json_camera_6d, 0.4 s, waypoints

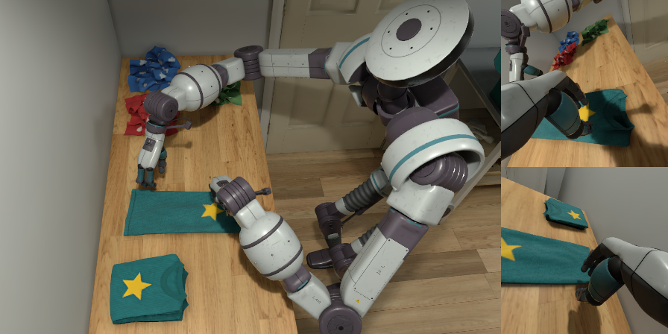R -325 30 1387, -4 61 79, -43 70 -57, 42, tips 21 27 153, 30 89 155, 6 89 155. L -84 124 1324, -6 61 79, 45 72 -53, 42, tips 22 -27 153, 30 -89 155, 6 -90 154. Base. Camera 2019, 5 -61 -79
{"right": {"position": [-0.325, 0.030, 1.387], "rotation": [0.902, 0.366, -0.230, -0.430, 0.704, -0.566], "gripper": 0.042, "thumb": [0.021, 0.027, 0.153], "index": [0.030, 0.089, 0.155], "middle": [0.006, 0.089, 0.155]}, "left": {"position": [-0.084, 0.124, 1.324], "rotation": [0.892, -0.324, 0.316, 0.449, 0.720, -0.530], "gripper": 0.042, "thumb": [0.022, -0.027, 0.153], "index": [0.030, -0.089, 0.155], "middle": [0.006, -0.090, 0.154]}, "base": [0.000, 0.000, 0.000]}

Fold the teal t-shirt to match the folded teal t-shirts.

{"right": {"position": [-0.241, 0.052, 1.390], "rotation": [0.598, 0.651, -0.468, -0.800, 0.449, -0.398], "gripper": 0.042, "thumb": [0.021, 0.027, 0.153], "index": [0.030, 0.089, 0.155], "middle": [0.006, 0.089, 0.155]}, "left": {"position": [-0.169, 0.164, 1.301], "rotation": [0.566, -0.629, 0.534, 0.823, 0.474, -0.313], "gripper": 0.042, "thumb": [0.022, -0.027, 0.153], "index": [0.030, -0.089, 0.155], "middle": [0.006, -0.090, 0.154]}, "base": [0.000, 0.000, 0.000]}
